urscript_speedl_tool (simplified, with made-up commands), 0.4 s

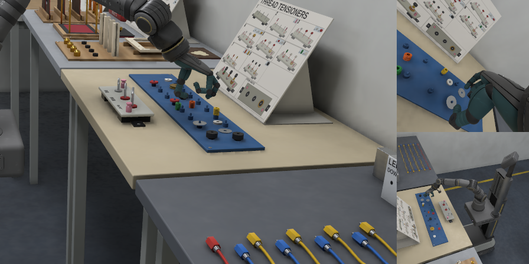R 28 398 1458, 3 100 0, 99 -3 15, 26, tips 13 13 90, 13 67 91, 6 37 62. Base. Camera 470, 3 31 95, 100 -8 0

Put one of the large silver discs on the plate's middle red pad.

speedl(in_tool([-0.017, 0.012, 0.019, 0.00, 0.02, 0.02]), a=5)
rq_move(172)
set_thumb([0.000, 0.000, 0.000])
set_index([0.000, 0.000, 0.000])
set_middle([0.000, 0.000, 0.000])
set_base([0.000, 0.000, 0.000])
